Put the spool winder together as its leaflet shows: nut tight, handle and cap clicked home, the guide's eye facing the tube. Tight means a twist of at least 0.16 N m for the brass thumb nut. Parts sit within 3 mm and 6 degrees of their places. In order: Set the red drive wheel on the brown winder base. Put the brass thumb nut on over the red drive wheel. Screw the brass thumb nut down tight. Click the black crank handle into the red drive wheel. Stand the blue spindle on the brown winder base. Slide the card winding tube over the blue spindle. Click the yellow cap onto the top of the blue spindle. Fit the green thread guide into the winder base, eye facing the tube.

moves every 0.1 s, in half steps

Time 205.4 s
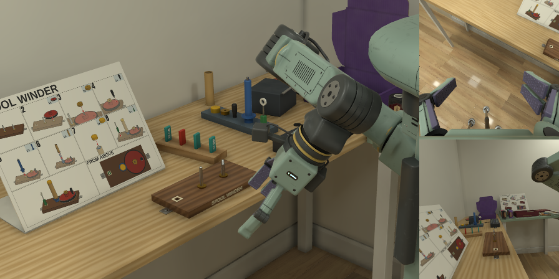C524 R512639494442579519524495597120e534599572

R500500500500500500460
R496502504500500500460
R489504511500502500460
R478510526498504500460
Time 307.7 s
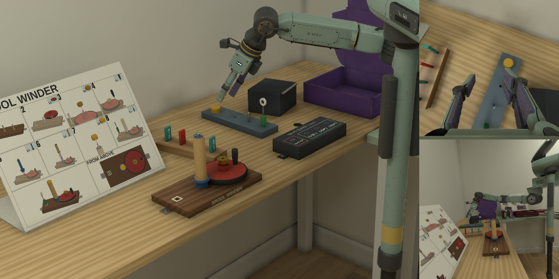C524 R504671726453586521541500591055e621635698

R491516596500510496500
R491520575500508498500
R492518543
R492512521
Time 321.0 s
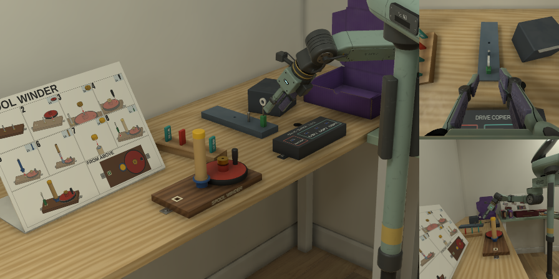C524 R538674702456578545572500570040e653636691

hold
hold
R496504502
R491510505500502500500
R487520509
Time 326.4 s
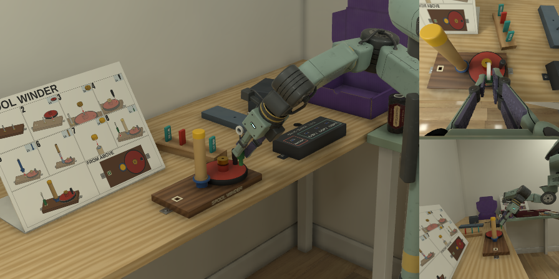C524 R511672624456578545571500571013e598628667

R435504416e392460450
R427506423e399456442
R418510434
R412516448
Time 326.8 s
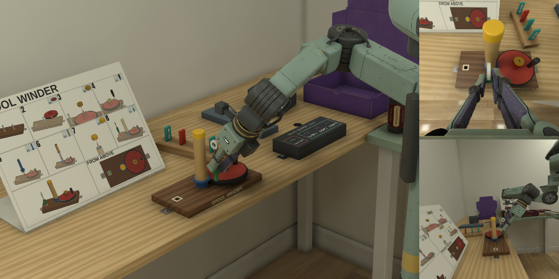C524 R495673609456578545571499571013e577622657

R405520467
R405520483
R420520499
R441520507
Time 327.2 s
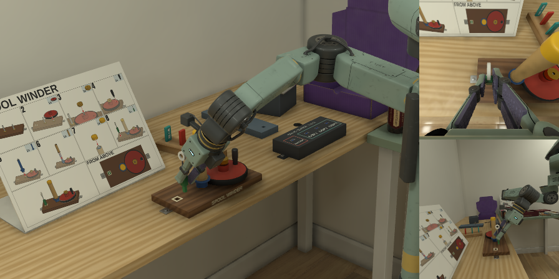C524 R477678606456578545571499571013e564625647

R465516509
R484510505
R496504502500500500500
R500502502
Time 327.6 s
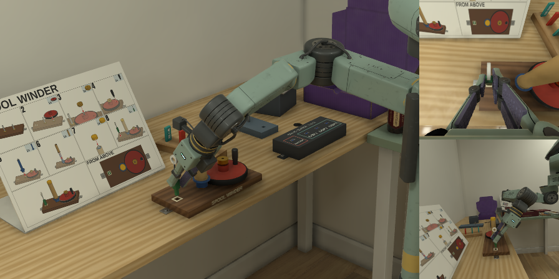C524 R474680607456578545571500571013e562627646

hold
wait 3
R500498502
hold
R500498502
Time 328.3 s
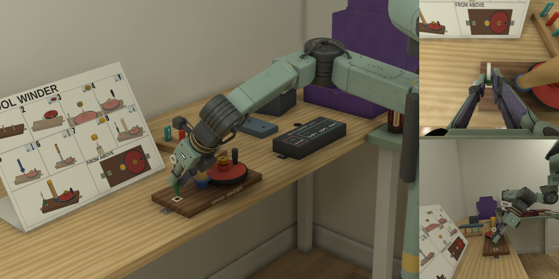C524 R474679607456578545571499571013e562627646

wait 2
R500502500
R500506500502500502500
R500508502
R500510502
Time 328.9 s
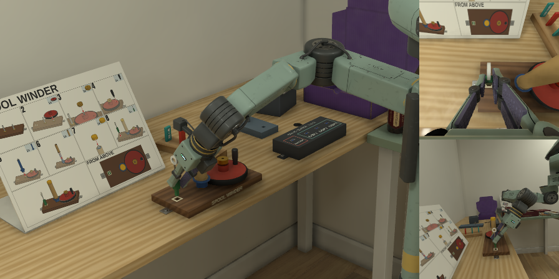C524 R474680607455577545571500571013e562627646

R500510502
R500512500
R500512500
R500512500
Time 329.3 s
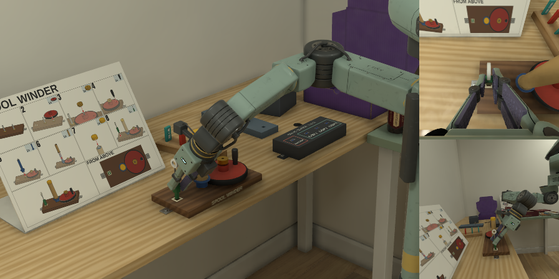C524 R474682608455577545571500571013e562628646

R500514500
R500518500
R498502500500500500500
R500500502498500498500
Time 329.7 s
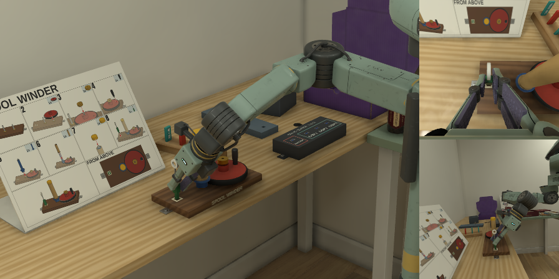C524 R474682607454576546571500571013e562628646

hold
hold
R500500500
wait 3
R500502500
R500504500
